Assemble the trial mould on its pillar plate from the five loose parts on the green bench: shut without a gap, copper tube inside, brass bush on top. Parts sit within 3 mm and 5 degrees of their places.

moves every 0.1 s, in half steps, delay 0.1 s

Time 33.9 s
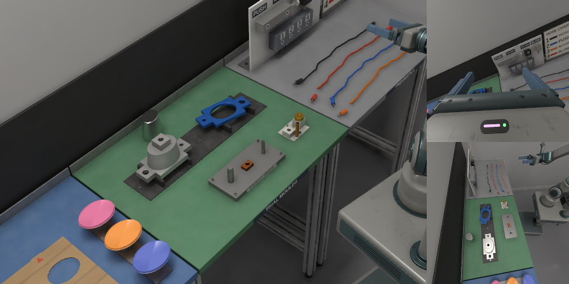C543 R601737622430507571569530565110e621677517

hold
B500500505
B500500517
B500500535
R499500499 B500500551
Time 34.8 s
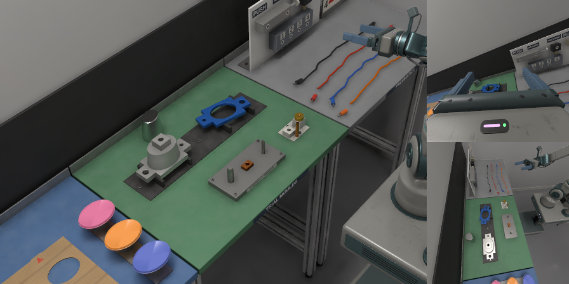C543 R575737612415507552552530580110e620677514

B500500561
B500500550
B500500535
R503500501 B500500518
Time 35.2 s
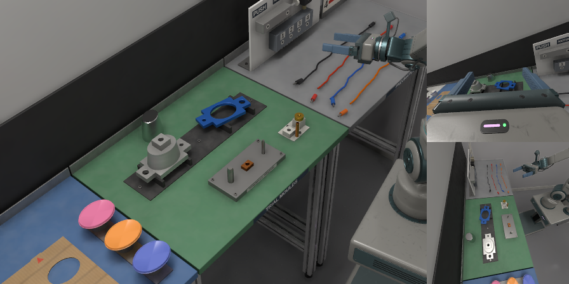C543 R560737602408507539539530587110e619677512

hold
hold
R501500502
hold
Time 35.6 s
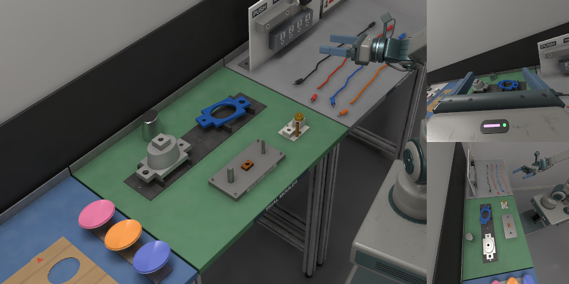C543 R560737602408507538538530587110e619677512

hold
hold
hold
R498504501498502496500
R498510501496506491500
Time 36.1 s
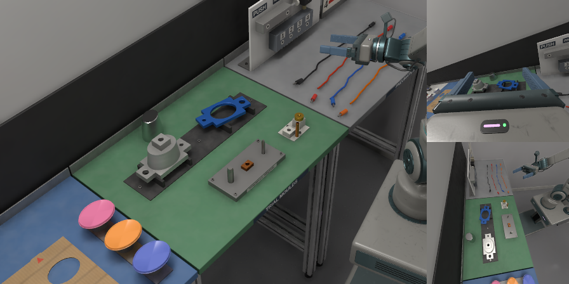C543 R560738602408509539540530587110e619677512

R494520501492510484500
R491528500488514479460
R489536501486516474460
R489540501486518469460
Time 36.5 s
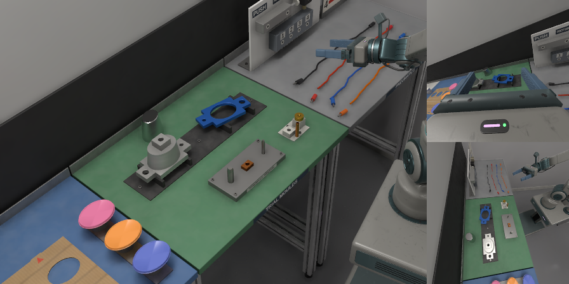C543 R558744602416528547553530579065e620677505

R487544500486520469460
R485546500486522469463
R484550499486522469500
R481554498486520469500
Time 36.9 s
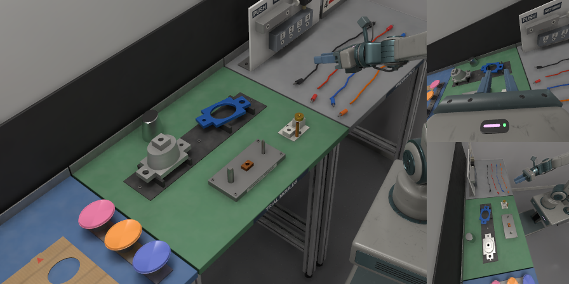C543 R555753602430547554569524568028e620678500

R479560497483520468500
R477562498484520470500
R481548498490516478500
R488532499496510486500
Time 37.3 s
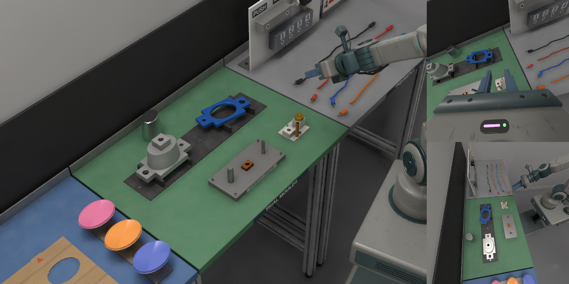C543 R551765601449565556581515556028e618677506

R492526497496506491500e483498515
R492524497497506493500e476500511
R491524500496506491500e471500509
R490522498496506491500e466502503
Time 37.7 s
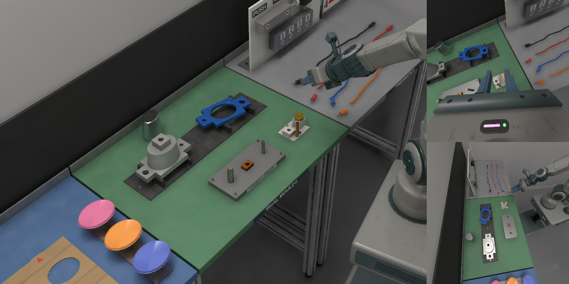C543 R548770601457570557585510552028e614677509

R491522500497506493500e456504496
R490528498497506493500e453506498
R489536496496506491500e448506502
R488540497496506491500
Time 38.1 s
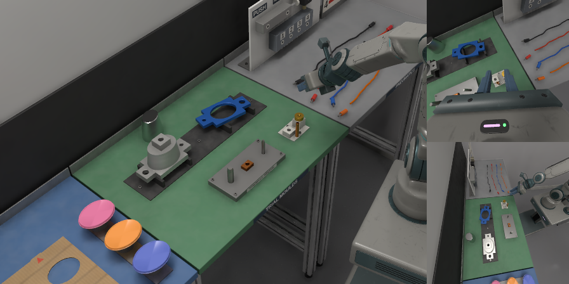C543 R546776600463573557588507548028e604678509

R486540498496506491500
R485540496494506492500
R485554496493508490500
R486570498495508489500
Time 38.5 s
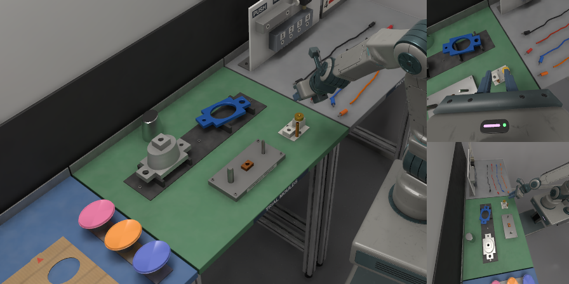C543 R543786600471578556590503543028e591681510

R490566498496506491500
R497546497
R500522496499500498500
hold
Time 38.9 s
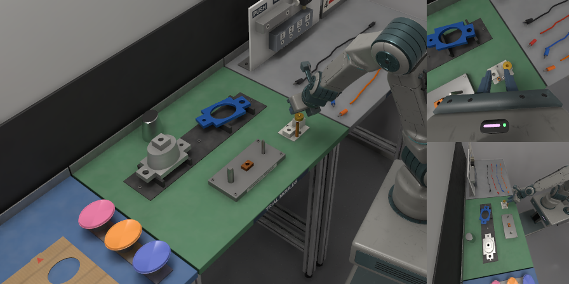C543 R542796600476580555592499540028e585682518

hold
hold
R503510501495508498500
R501516502492514497500e429534451
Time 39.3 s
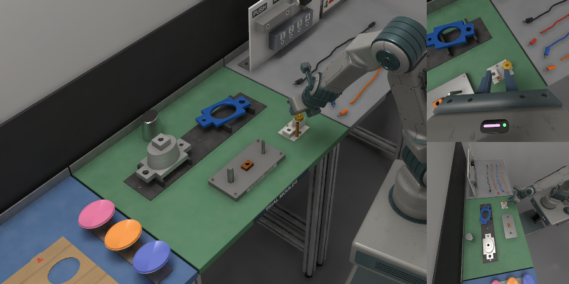C543 R543797600478581555592500538028e582684515

R496516500492516497500e418544443
R500512500491516500500e423550443
R503512501490516498500e429552451
R500516500492516497500e441546468
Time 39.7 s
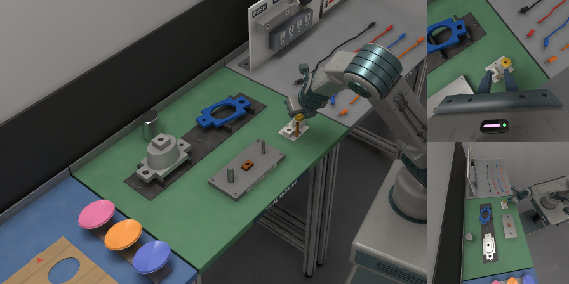C543 R542800599485585551596500527028e566694504

R501530502e463526502
R501542502e487504533
R501548502e495496546
R500544500e493500543
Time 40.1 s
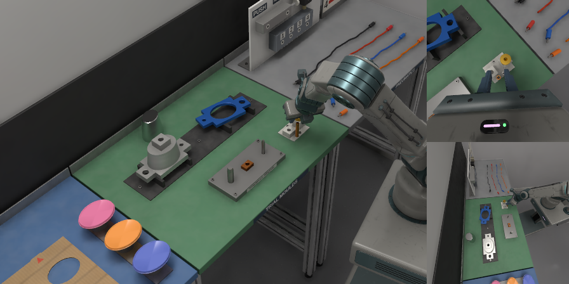C543 R542809600488586550597500523028e560697508

R499534498e488506527
R500522500e486508513
R500512500e491506504
hold
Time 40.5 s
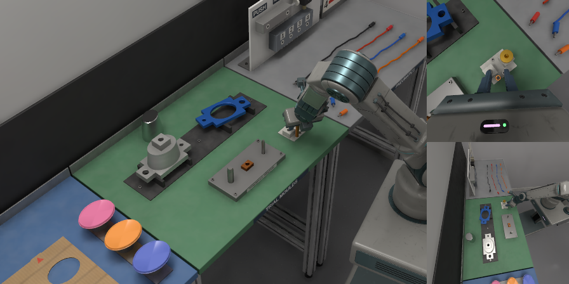C543 R542814600488586550597499523028e558698512

hold
R500498500500500500472
R500500500
hold
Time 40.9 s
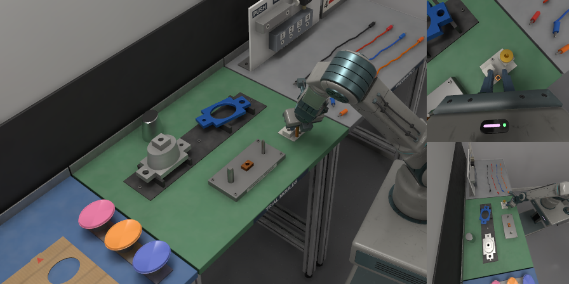C543 R542814600488586550597499523010e558698512

hold
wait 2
R500490500e506496493
R500480500e508494485
R500468500e504500470
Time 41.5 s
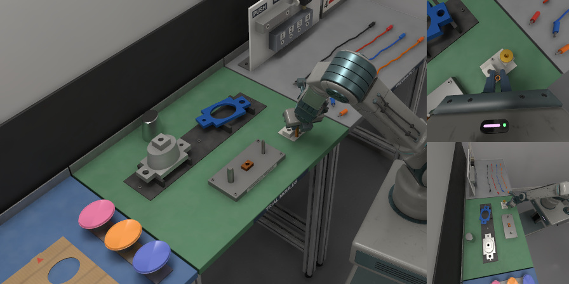C543 R542812599488586550597500523010e559697511

R502464499e500506458
R502468499e499508465
R502478499e500506476
R501488502e499502489
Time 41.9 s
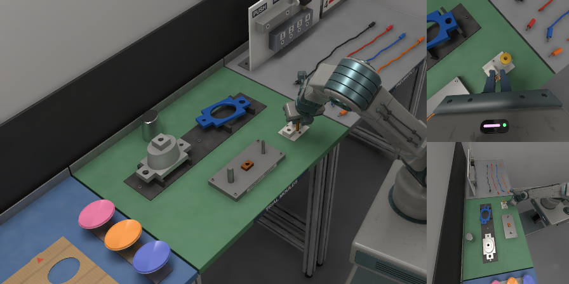C543 R542805599488586550597500523010e559698503

Re498502496
hold
hold
hold
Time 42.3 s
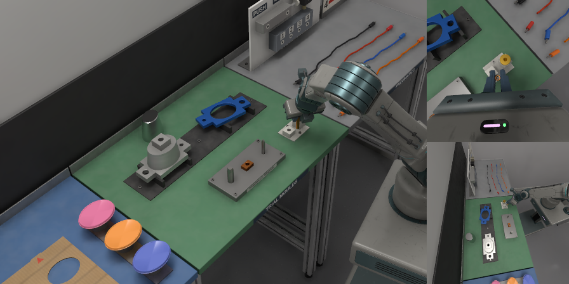C543 R542805600488586551597500523010e559699503

R497494499e506496499
R493484494498498501500e517490494
R489470490498494501500e528482489
R486458489500492500500e536476488
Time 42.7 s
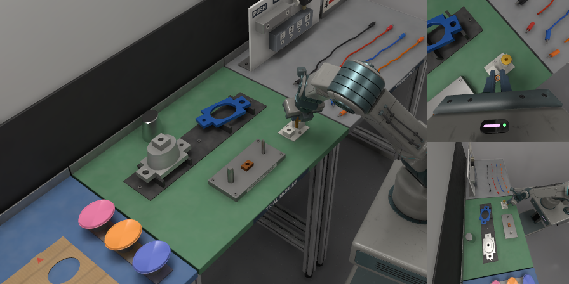C543 R541801598487586550597500525010e562697502

R487456491502494499500e539474489
R492464493500496500500e534478493
R497476497500496500500e522488496
Re510494498
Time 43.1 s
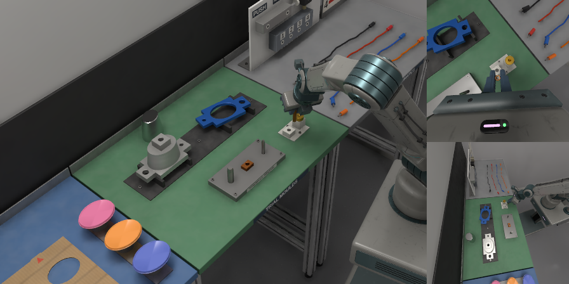C543 R539794597485586549596500529010e569692500

R500498500
hold
hold
R496492495500496500500
R486486489500488500500
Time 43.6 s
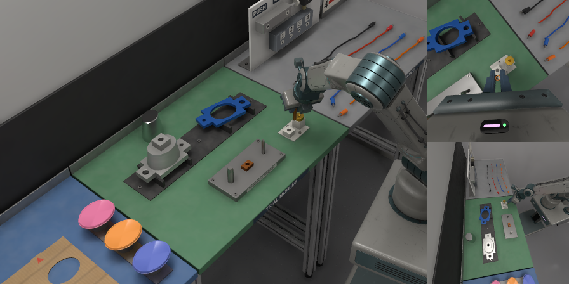C543 R539793596484586549595500530010e570692499

R465482472500476500500e517494485
R445486457500464500500e516496477
R427494443500456500500e516496482
R422502437500452500500e527486505
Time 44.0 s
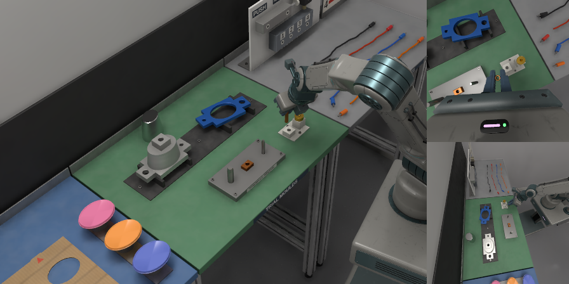C543 R528790588474586544585499552010e573691496

R421510433500450500500e533476529
R421516433499450503500e528474546
R421522435499450503500e515480557
R427528437498450501500e502490556
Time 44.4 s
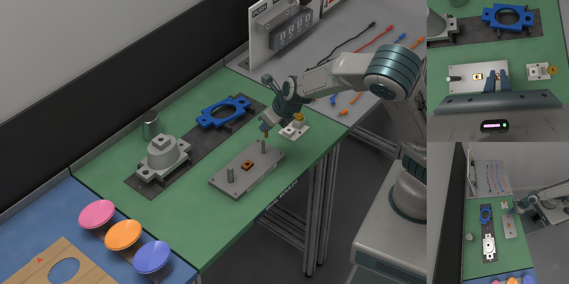C543 R511794573459586532561499579010e578687503

R436536444498452501500e483502545
R448542454501460502500e465514525
R470538472501474502500e464518508
R488528488500488500500
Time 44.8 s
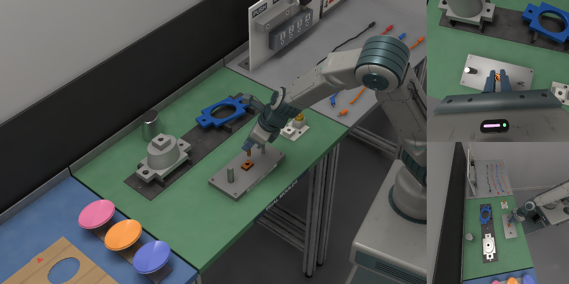C543 R500802564452586519537499593010e572689509

R497514497498496501500
hold
hold
R502500499
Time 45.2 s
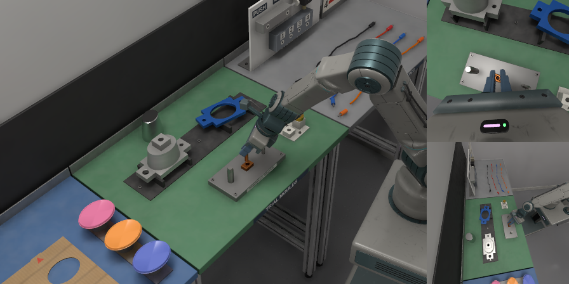C543 R500804563452586518535500594010e571690509

R502502499
R502508499502498499500
R503516497501498497500e484512485
R503518497e477516480
R501518497e478516481
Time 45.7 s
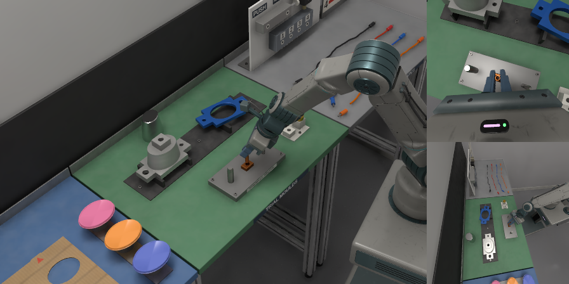C543 R500807563452586518534499594010e568692507

R500516500e480514485
R500516500e480516485
R500514500e482516484
R500510500e484514485
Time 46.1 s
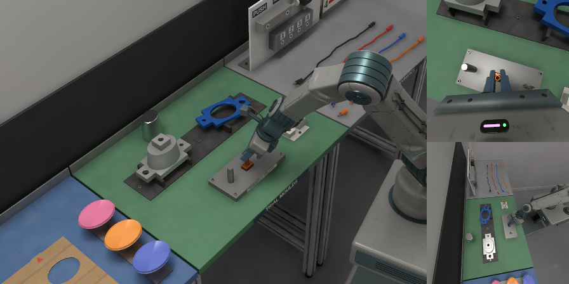C543 R500810563453586518534499594010e564695504

R500506500
hold
hold
R500504500500500500515
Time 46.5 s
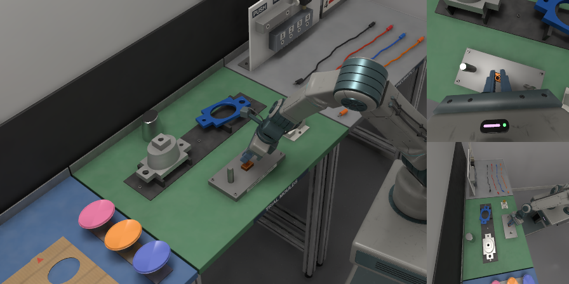C543 R500810563452586518534499594010e563696503

hold
hold
hold
hold
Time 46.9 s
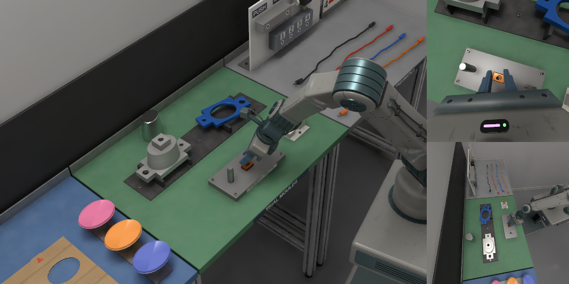C543 R500811563452586518534499594025e562696502

hold
R500486500
R500470500
R502454499
R503448501
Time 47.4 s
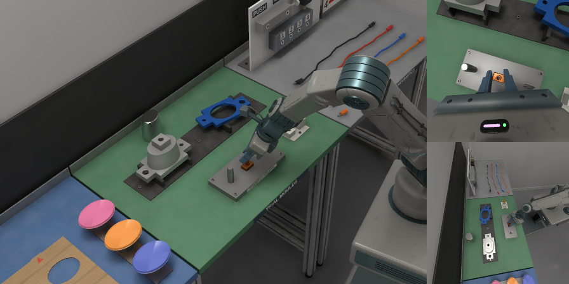C543 R500807563452586518534499594025e567693503

R500454500
R500468500e525486497
R500484500e513494500
Re504498500
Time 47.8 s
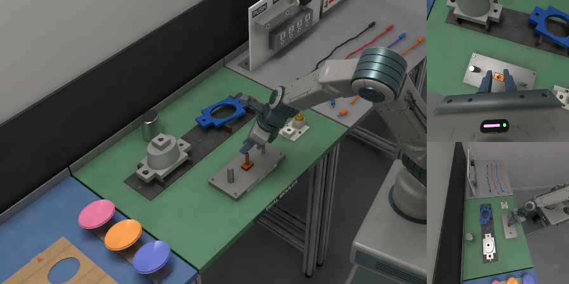C543 R500798563452586518534499594025e573690502

hold
hold
R498498501
R494488501501500502500
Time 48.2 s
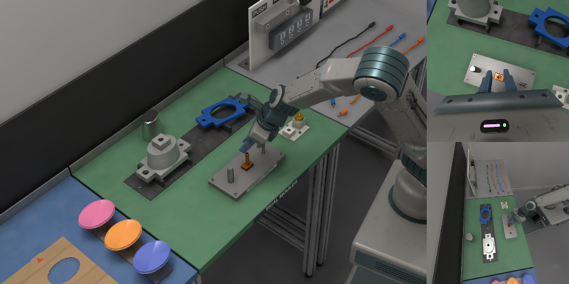C543 R500798563452586518534499594025e573690502

R484470499505498506500
R477450498510496513500
R471432498514494520500
R466414498515494524500e557472509
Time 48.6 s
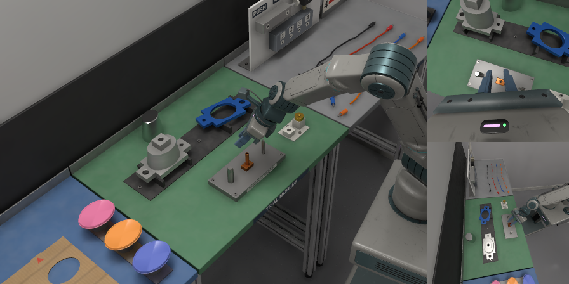C543 R496788562444580522532496595025e579686503

R464398499516494526500e564472510
R468388497515496528500e574472521
R475386503515498528500e580472535
R485390509512500525500e582474548
